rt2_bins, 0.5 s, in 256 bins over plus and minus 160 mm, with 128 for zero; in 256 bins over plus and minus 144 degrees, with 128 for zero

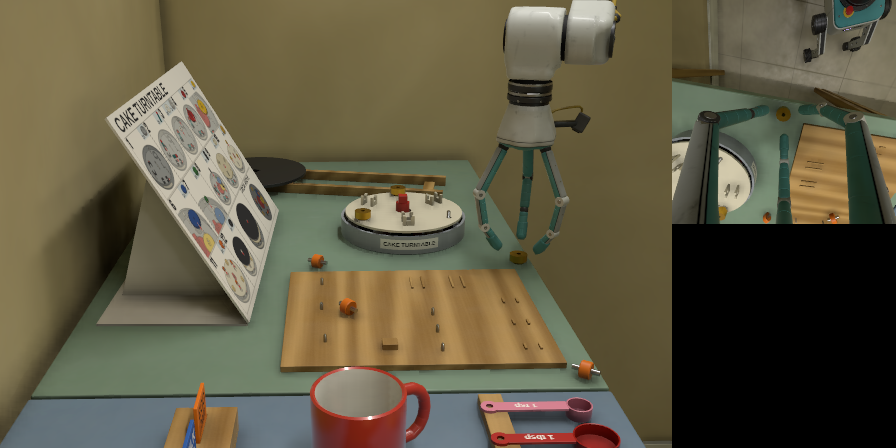R 351 -408 36, 0 1 -100, 66 75 0, 51, tips 0 -32 200, 28 16 200, -27 16 200. Base. Camera 1000 473 459, -35 -87 -35, -92 38 -1

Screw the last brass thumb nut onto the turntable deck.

0 126 128 110 128 128 128 231 128 142 128 117 121 128 140 120 128 128 128 128
